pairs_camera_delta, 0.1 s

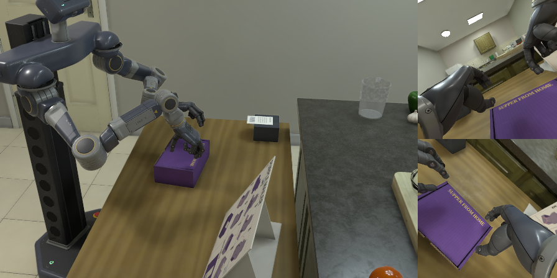R -90 46 1659, -27 76 59, 96 22 16, 74, tips 15 2 124, 23 88 126, 7 92 125, -10 40 66, -21 39 60. L -50 -51 1798, 58 81 3, -71 49 51, 30, tips 15 -24 124, 24 -70 126, 6 -70 126, -10 -40 66, -21 -39 59. Base. Camera 1008, 0 -87 -50

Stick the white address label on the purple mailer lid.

R: position x=-1 y=-3 z=-2 rotation rx=-1.0 ry=-2.5 rz=-2.8 grip=-21 thumb thumb_x=+0 thumb_y=+13 thumb_z=+0 index index_x=+0 index_y=-11 index_z=+0 middle middle_x=+0 middle_y=-12 middle_z=+0 ring ring_x=+0 ring_y=+0 ring_z=+0 little little_x=+0 little_y=+0 little_z=+0 | L: position x=+35 y=-14 z=+36 rotation rx=-2.1 ry=+0.3 rz=+0.6 grip=+1 thumb thumb_x=+0 thumb_y=+0 thumb_z=+0 index index_x=+0 index_y=+0 index_z=-1 middle middle_x=+0 middle_y=+0 middle_z=+0 ring ring_x=+0 ring_y=+0 ring_z=+0 little little_x=+0 little_y=+0 little_z=+0 | base forward=+0 left=+0 turn_left=+0.0
